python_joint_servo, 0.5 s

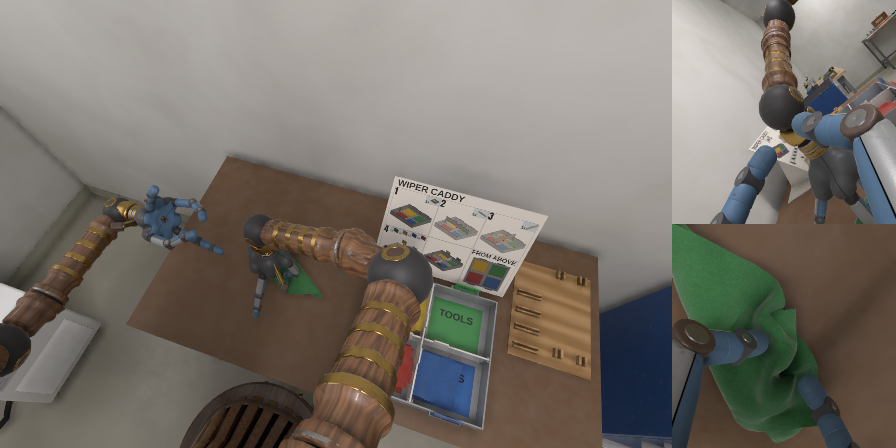R joints 13 67 -118 82 68 -61 -10, 585 43 27, 0 0 -100, 0 100 0, 46, tips 0 -33 179, 146 0 157, 0 33 179, -146 0 157. L joints 82 27 -84 77 132 -95 -8, 556 210 289, 0 -97 26, -100 0 0, 27, tips 0 24 179, 146 0 157, 0 -23 179, -146 0 158. Torso joints 590. Base. Camera 257 -259 1090, 45 15 -88, 31 -95 0
right.servo_j([0.236, 1.167, -2.057, 1.431, 1.183, -1.072, -0.170])
right.gripper.move(0.046)
right.move_thumb(0.000, -0.033, 0.179)
right.move_index(0.146, 0.000, 0.157)
right.move_middle(0.000, 0.033, 0.179)
right.move_ring(-0.146, 0.000, 0.157)
left.servo_j([1.423, 0.472, -1.461, 1.337, 2.295, -1.666, -0.143])
left.gripper.move(0.027)
left.move_thumb(0.000, 0.024, 0.179)
left.move_index(0.146, 0.000, 0.157)
left.move_middle(0.000, -0.023, 0.179)
left.move_ring(-0.146, 0.000, 0.158)
torso.move(0.590)
base.move(0.000, 0.000, 0.000)

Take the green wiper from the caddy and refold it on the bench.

right.servo_j([0.232, 1.157, -2.059, 1.418, 1.177, -1.065, -0.173])
right.move_thumb(0.000, -0.032, 0.179)
right.move_middle(0.000, 0.032, 0.179)
left.gripper.move(0.028)
left.move_middle(-0.001, -0.024, 0.179)
left.move_ring(-0.146, 0.000, 0.157)
